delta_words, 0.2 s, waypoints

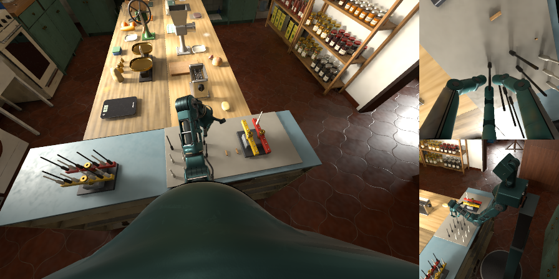R -30 639 449, 0 100 1, -75 0 -66, 14, tips 0 -15 152, 13 8 153, -13 8 153. Base. Camera 774, 0 85 53, 100 0 0

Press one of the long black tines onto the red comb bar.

R near 1 tipnear 1 close 9t500505500i495497500m505497500 B500500500
